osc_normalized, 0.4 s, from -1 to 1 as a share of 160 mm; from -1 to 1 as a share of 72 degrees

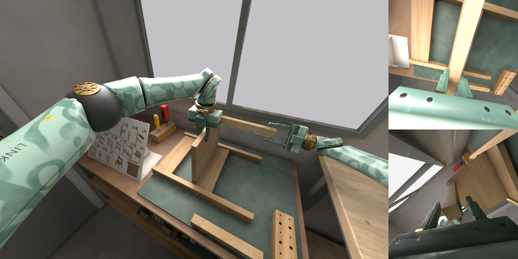R 631 -299 260, 41 91 -1, -38 17 -91, 60. L 561 -8 274, -1 1 -100, -41 -91 0, 20. Base. Head 3 36. Camera 158 5 608, 80 5 -59, 6 -100 0

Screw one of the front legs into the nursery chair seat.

[-0.002, 0.001, -0.005, -0.001, -0.003, 0.000, 1.00, 0.000, 0.000, 0.000, 0.000, 0.000, 0.000, 1.00, 0.000, 0.000, 0.000, 0.000, 0.000]
